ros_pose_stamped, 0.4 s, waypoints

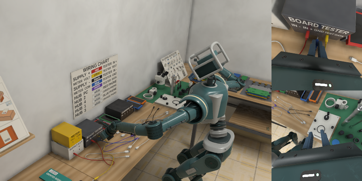R 292 -390 259, 54 39 -74, 59 -81 -1, 26. L 561 476 39, 66 -1 -75, -1 -100 0, 10. Base. Camera -373 1605 1087, 46 -78 -43, -85 -53 4
right_pose: {position: {x: 0.2918, y: -0.3901, z: 0.2589}, orientation: {x: -0.889, y: -0.287, z: -0.339, w: 0.113}}
right_gripper: {position: 0.0260}
left_pose: {position: {x: 0.5614, y: 0.4756, z: 0.0393}, orientation: {x: 0.935, y: -0.006, z: 0.353, w: 0.000}}
left_gripper: {position: 0.0096}
base: {forward: 0.0000, left: 0.0000, turn_left: 0.000}

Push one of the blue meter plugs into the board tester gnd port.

left_pose: {position: {x: 0.5691, y: 0.4770, z: 0.0404}, orientation: {x: 0.935, y: -0.006, z: 0.353, w: 0.000}}
left_gripper: {position: 0.0000}
base: {forward: 0.0000, left: -0.0001, turn_left: 0.000}
